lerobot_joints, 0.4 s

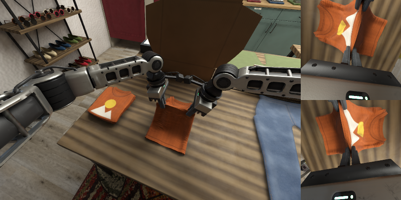R joints 84 52 -103 110 83 -60 -11, 423 -166 915, 9 24 -97, 93 -36 0, 7. L joints 71 7 -82 70 82 -79 -51, 466 -56 915, -9 -24 -97, -93 36 -1, 7. Torso joints 469. Base. Head 0 49. Camera 118 0 1340, 66 0 -75, 0 -100 0
{"right_j1.pos": 83.7, "right_j2.pos": 52.2, "right_j3.pos": -102.9, "right_j4.pos": 109.9, "right_j5.pos": 82.8, "right_j6.pos": -59.6, "right_j7.pos": -10.6, "right_grip.pos": 6, "left_j1.pos": 71.3, "left_j2.pos": 7.2, "left_j3.pos": -82.3, "left_j4.pos": 70.2, "left_j5.pos": 82.1, "left_j6.pos": -78.6, "left_j7.pos": -50.5, "left_grip.pos": 6, "t1.pos": 469.2, "forward.pos": 0.0, "left.pos": 0.0, "turn_left.pos": 0.0, "pan.pos": -0.1, "tilt.pos": 48.6}

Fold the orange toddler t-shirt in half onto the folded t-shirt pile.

{"right_j1.pos": 90.1, "right_j2.pos": 53.5, "right_j3.pos": -101.3, "right_j4.pos": 112.3, "right_j5.pos": 88.7, "right_j6.pos": -64.7, "right_j7.pos": -10.7, "right_grip.pos": 5, "left_j1.pos": 75.6, "left_j2.pos": 8.0, "left_j3.pos": -79.4, "left_j4.pos": 73.0, "left_j5.pos": 84.9, "left_j6.pos": -83.6, "left_j7.pos": -48.4, "left_grip.pos": 5, "t1.pos": 468.7, "forward.pos": 0.0, "left.pos": 0.0, "turn_left.pos": 0.0, "pan.pos": 0.1, "tilt.pos": 48.6}
